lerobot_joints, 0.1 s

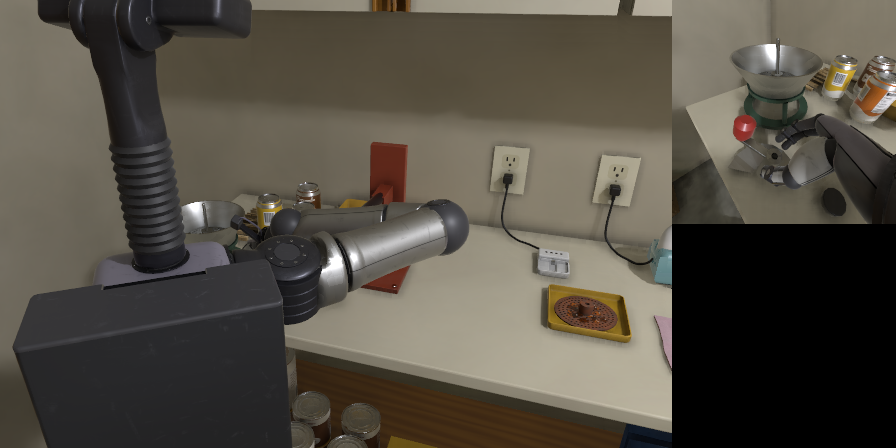R joints 103 80 65 134 -121 -39 97, 436 -114 75, 2 66 -75, 96 -22 -16, 35, tips 13 15 105, 20 63 105, 5 63 106, -9 34 55. Torso joints 746. Base. Camera -572 -48 671, 86 -25 -44, -28 -96 -2
{"j1.pos": 102.6, "j2.pos": 80.4, "j3.pos": 65.1, "j4.pos": 134.1, "j5.pos": -121.1, "j6.pos": -38.5, "j7.pos": 96.8, "grip.pos": 43, "thumb_x.pos": 13.0, "thumb_y.pos": 15.5, "thumb_z.pos": 104.7, "index_x.pos": 20.2, "index_y.pos": 62.8, "index_z.pos": 105.5, "middle_x.pos": 5.0, "middle_y.pos": 63.1, "middle_z.pos": 105.6, "ring_x.pos": -8.8, "ring_y.pos": 34.1, "ring_z.pos": 55.5, "t1.pos": 745.7, "forward.pos": 0.0, "left.pos": 0.0, "turn_left.pos": 0.0}

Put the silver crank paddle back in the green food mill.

{"j1.pos": 99.8, "j2.pos": 78.8, "j3.pos": 63.8, "j4.pos": 134.0, "j5.pos": -128.0, "j6.pos": -37.0, "j7.pos": 102.2, "grip.pos": 43, "thumb_x.pos": 12.9, "thumb_y.pos": 15.7, "thumb_z.pos": 104.7, "index_x.pos": 20.1, "index_y.pos": 62.6, "index_z.pos": 105.4, "middle_x.pos": 5.0, "middle_y.pos": 63.1, "middle_z.pos": 105.6, "ring_x.pos": -8.8, "ring_y.pos": 34.3, "ring_z.pos": 55.0, "t1.pos": 745.8, "forward.pos": 0.0, "left.pos": 0.0, "turn_left.pos": 0.0}
